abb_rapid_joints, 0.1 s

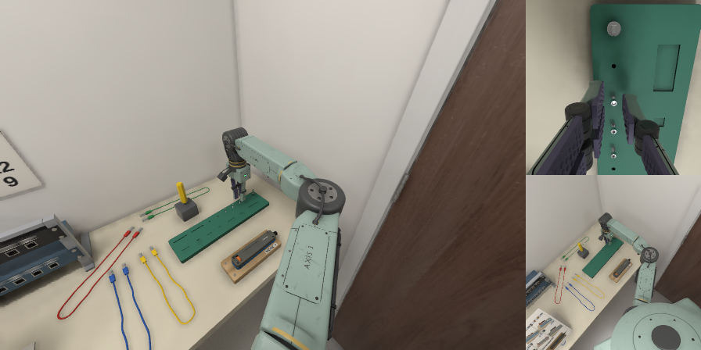R joints 46 95 -88 70 -86 94 -92, 841 -120 54, 0 0 -100, -90 -44 0, 17. Torso joints 619. Base. Camera 240 -26 567, 79 -25 -57, -30 -95 0
MoveAbsJ [46.4,95.4,-87.6,70.2,-85.9,93.9,-92.0], vmax, fine, tool0;
g_MoveTo 17.0;
Set_torso [618.8];
Set_base [0.0,0.0,0.0];

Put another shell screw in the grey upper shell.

MoveAbsJ [46.4,95.0,-87.9,70.4,-86.1,93.5,-91.9], vmax, fine, tool0;
